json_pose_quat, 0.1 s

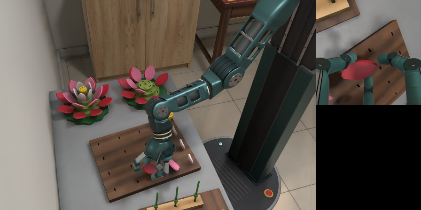R 586 14 87, 39 -9 -92, 28 -94 21, 47, tips 0 -33 152, 25 14 150, -29 17 152. Base. Camera 913 504 1057, -40 -55 -74, -83 56 3
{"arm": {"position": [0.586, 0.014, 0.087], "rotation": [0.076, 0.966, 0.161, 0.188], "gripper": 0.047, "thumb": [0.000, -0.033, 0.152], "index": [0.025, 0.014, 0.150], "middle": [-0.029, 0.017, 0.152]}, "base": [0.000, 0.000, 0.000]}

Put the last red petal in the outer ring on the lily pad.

{"arm": {"position": [0.577, 0.005, 0.114], "rotation": [0.086, 0.959, 0.179, 0.201], "gripper": 0.033, "thumb": [0.000, -0.029, 0.151], "index": [0.026, 0.015, 0.151], "middle": [-0.025, 0.015, 0.151]}}
